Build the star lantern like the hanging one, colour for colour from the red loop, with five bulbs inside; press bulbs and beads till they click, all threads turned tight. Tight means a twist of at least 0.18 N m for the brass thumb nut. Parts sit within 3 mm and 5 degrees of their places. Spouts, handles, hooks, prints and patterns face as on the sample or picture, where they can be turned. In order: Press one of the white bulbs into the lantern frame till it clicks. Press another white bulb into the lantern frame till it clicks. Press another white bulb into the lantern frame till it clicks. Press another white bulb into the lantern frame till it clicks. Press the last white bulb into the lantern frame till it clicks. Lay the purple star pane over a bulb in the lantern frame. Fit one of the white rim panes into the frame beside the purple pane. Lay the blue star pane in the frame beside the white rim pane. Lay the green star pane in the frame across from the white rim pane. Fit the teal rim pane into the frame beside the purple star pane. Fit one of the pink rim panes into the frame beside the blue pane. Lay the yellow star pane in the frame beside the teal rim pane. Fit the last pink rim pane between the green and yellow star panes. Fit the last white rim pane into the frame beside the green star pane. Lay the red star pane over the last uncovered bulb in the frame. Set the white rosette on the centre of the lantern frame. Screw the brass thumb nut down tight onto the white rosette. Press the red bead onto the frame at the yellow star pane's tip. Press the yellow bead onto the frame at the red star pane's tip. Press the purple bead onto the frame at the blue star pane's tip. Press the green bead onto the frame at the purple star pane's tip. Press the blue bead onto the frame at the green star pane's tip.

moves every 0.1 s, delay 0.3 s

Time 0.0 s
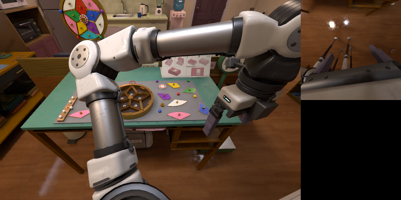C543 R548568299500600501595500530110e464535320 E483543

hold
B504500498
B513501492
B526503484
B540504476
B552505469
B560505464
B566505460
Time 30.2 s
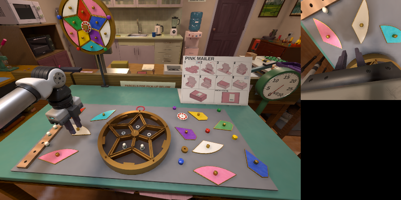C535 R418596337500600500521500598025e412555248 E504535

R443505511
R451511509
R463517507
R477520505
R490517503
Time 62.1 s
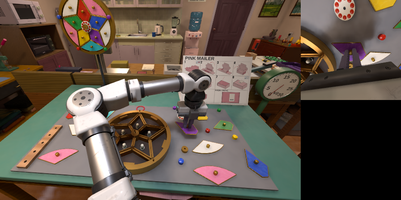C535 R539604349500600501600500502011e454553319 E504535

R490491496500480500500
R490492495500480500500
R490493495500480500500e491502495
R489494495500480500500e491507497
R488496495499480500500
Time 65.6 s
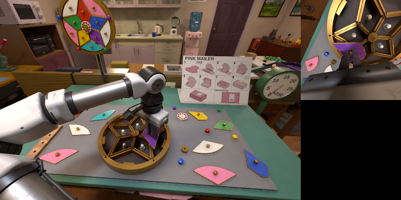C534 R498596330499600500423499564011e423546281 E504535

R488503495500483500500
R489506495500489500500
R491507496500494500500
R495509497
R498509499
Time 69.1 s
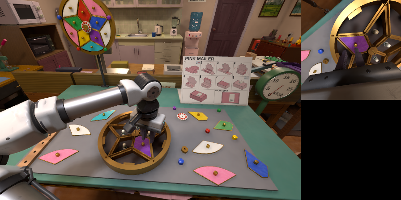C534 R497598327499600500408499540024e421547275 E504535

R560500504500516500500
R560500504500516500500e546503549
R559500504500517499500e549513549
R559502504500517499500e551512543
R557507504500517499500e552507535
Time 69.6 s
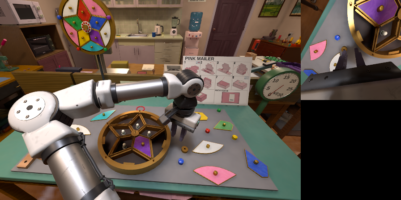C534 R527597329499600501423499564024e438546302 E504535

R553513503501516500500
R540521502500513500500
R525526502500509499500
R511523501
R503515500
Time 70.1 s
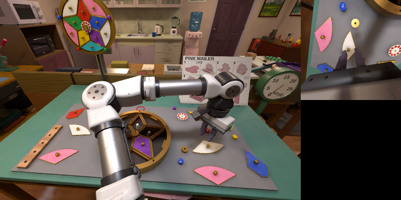C535 R555601330499600501445499583024e463550323 E504535

R500508500501500500500
hold
R500501500
hold
hold
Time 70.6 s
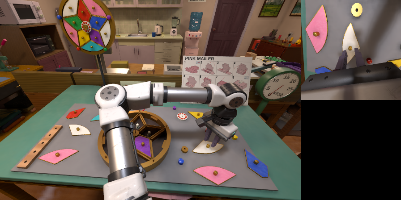C534 R560609331499600501450499586024e469554327 E504535

R498506499
R497512498
R498514498
R499511499
R500507500
hold
R500501500
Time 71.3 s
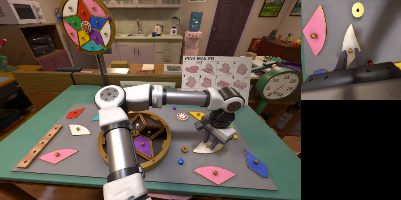C535 R559613330499600501450499586024e469556327 E504535

hold
R500500500500500500476
hold
hold
hold
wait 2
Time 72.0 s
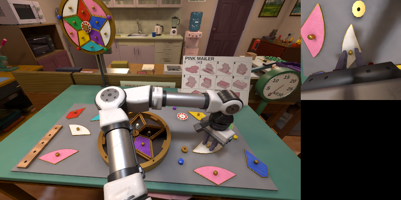C535 R559615330499600501450499586024e468557327 E504535

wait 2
R500493500
R500485500
R497475500
R493470500500499500500
R486470501500495500500
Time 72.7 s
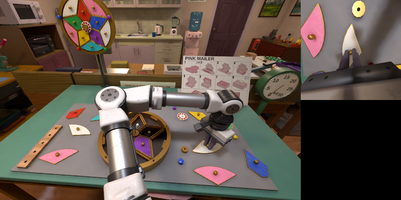C535 R559614330499600501450499586011e468556327 E504535

R480474501500490500500
R474480501499485500500
R470485500499482500500
R467490500500480500500
R466494500500480501500
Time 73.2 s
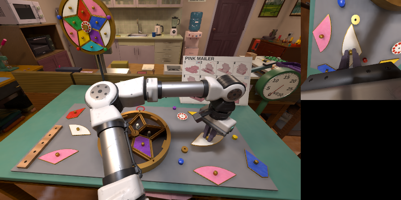C535 R554601330500600501444499583011e464550323 E504535

R466497501500480501500
R466499501500480500500
R466499501500479500500e471501477
R466499500500479500500
R466500501500480500500
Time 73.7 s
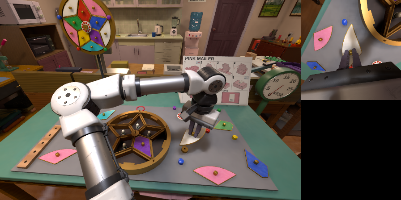C535 R538596330499600501420499560011e449546313 E504535

R465501501500480501500
R466500500499480501500
R467501500500481500500
R468505500500485500500
R471509501500490500500
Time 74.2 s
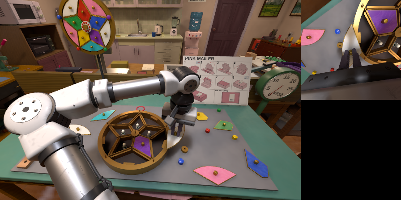C535 R522596331500600501405499531011e436546300 E504535

R482511501
R493511500
R500508500
hold
hold
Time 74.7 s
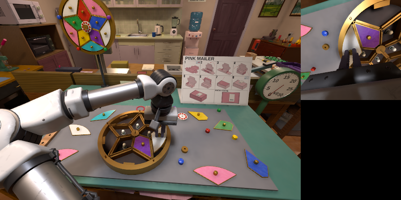C535 R506599331499600500400499505011e426548288 E504535

hold
R500505500
R500510499500501500500
R500512499
R500510500
R500508500
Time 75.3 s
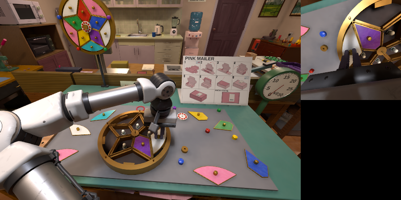C534 R506601331499600500400499505011e426549289 E504535

R500507500
hold
hold
R500502500500500500513
hold
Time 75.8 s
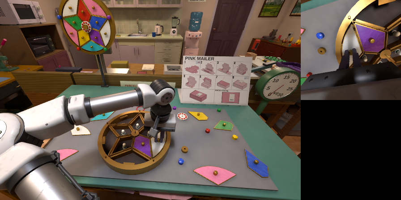C535 R506606331499600500400499506011e426551289 E504535

hold
hold
R500498500
R500492500
R502484500
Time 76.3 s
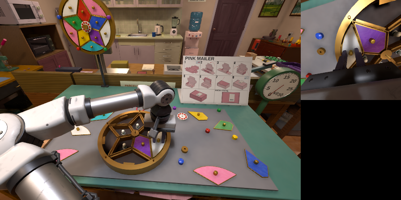C535 R506607331499600500400499506024e426551289 E504535

R513477498500501500500
R527475495500502500500e517488518
R543483492500504500500e526499536
R553493490500505500500e534502544
R558500489500505500500e541496543
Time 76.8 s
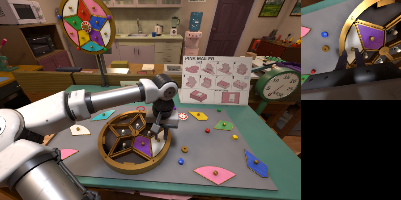C534 R509600330499600501400499507024e427548290 E504535

R558501488500505500500e545497541
R559500488500505500500e549504542
R559500489500505499500e553502537
R559500489500505500500e555497531
R558500488500505500500e557507531
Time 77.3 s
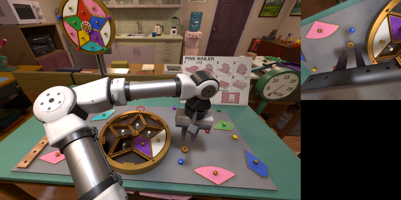C534 R536597325499600501401499515024e445546309 E504535

R558501488500505499500e559510527
R558501489500505499500e559504519
R558500489500505499500
R558502489500505500500
R556507490500505500500
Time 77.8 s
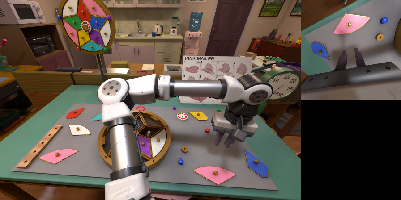C535 R566597319499600501403499524024e473549326 E504535

R552513490501505499500
R539521492501504499500
R524525495500503499500
R511523499
R503516500
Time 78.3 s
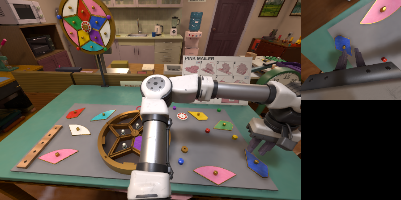C535 R591599314499600501405499531024e502548330 E504535

R500508500
R499503500
R500501500
hold
hold
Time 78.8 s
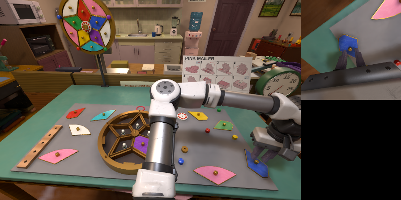C535 R598609313500600501406500534024e509552331 E504535

hold
R501506499
R502512498
R502514498
R500511500
R499507500
hold
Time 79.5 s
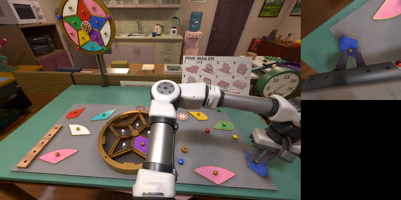C534 R598610313500600501406500534024e509553331 E504535

hold
R501500500500500500476
hold
R500500500
hold
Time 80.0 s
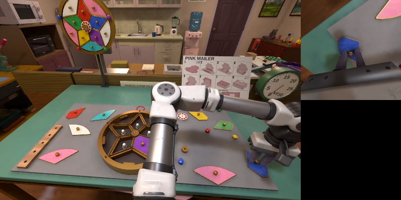C535 R598614313500600501406500534024e509555331 E504535

hold
hold
hold
hold
R500492500
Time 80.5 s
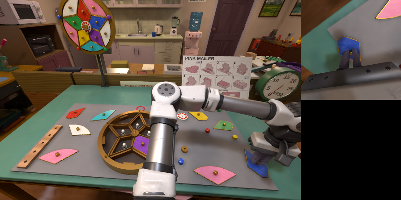C535 R598614313500600501406500534011e509555331 E504535

R499483501
R494470503500501500500e493490498
R486462505500503500500e486487497
R473463509500508500500e473489498
R461471512500513500500
R453483515500518501500
R451492517500520501500
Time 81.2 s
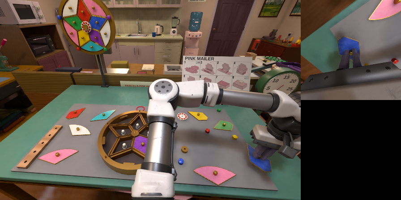C535 R596604314500600501407500535011e507551330 E504535

R450497517500521501500
R449499516500521500500
R449500516500521500500
R450500517500520501500e451509488
R450500517500520501500e452503483
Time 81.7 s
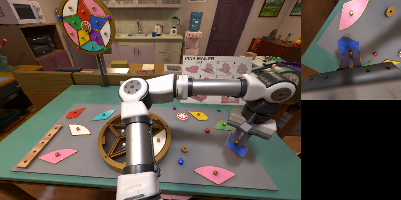C535 R574595321500600501421499561011e484551330 E504535

R449500516500521501500e453504480
R449500516499521500500e453500475
R450500517499521500500e456500473
R450499517500521501500e458494469
R450500516501521501500e462499470
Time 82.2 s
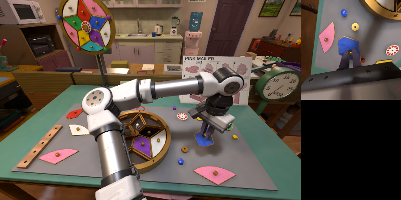C534 R548596329500600501448499585011e459556323 E504535

R449500516500521501500e464495467
R449500516500521500500e468502469
R450500517500521500500e470501468
R451501516500520500500e475501470
R457505514500515501500e480504476
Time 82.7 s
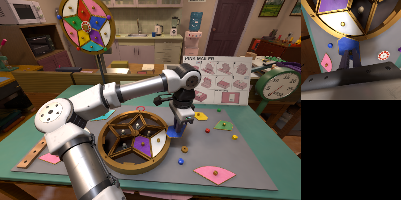C535 R522596337499600501482499598011e438555308 E504535

R466509511500510501500e484510483
R481512507
R492511503500502500500
R499507500
R500503500
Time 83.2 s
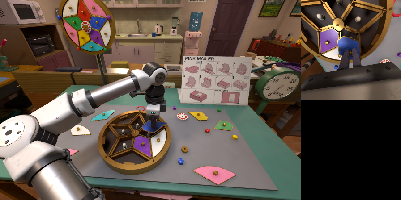C534 R501597344499600500510500600011e426558294 E504535

hold
hold
hold
R500506500
R500511500
R500512500
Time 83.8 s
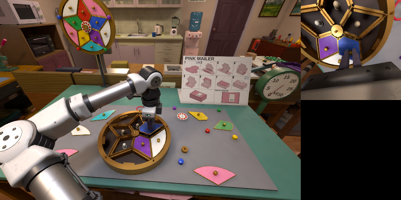C535 R498601345499600500513500599011e425560293 E504535

R500509500
R500508500
R500507500
R500505500
hold
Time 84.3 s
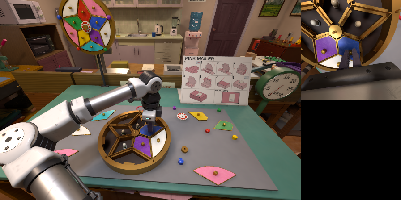C535 R498605345499600500513500599011e425562294 E504535

hold
R500502500500500500513
hold
hold
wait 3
R500495500
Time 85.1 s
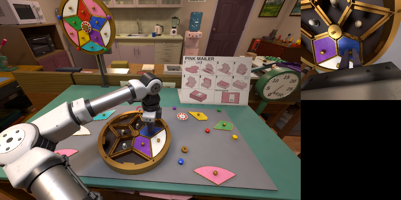C534 R498606346499600500513500599011e425563294 E504535

R500488500
R507480501
R520475503
R535478506
R549488508500501500500
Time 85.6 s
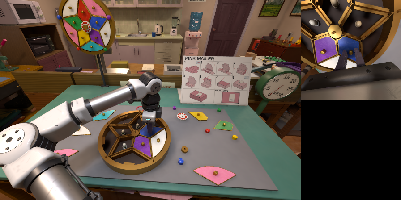C535 R498605345499600500513500599024e425562293 E504535

R557496509
R559500510500501500500
R559500510
R559501510500501500500
R560501510
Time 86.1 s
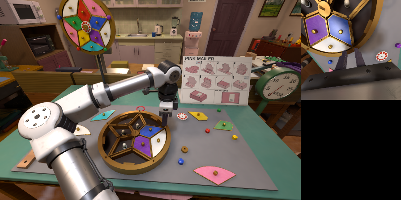C535 R516597348499600500514500599024e437555306 E504535

R559501510
R559500510501501499500
R559500510
R559501510
R559501510500501500500
